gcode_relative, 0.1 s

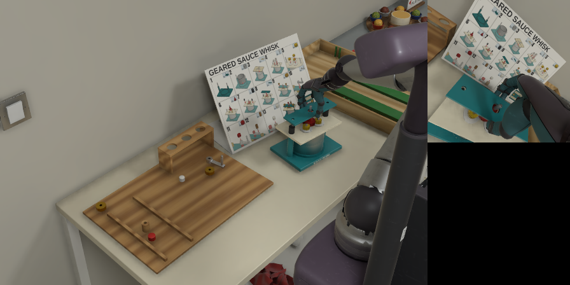R 521 -394 171, 2 1 -100, 99 -15 2, 49, tips 15 13 124, 24 77 125, 6 77 125, -11 43 56, -22 42 50. Base. Camera -365 906 1248, 57 -55 -62, -70 -71 -1

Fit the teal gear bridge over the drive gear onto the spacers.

G91 G1 X0.5 Y-0.4 Z-2.2 A0.0 B0.0 C0.0 S34.4
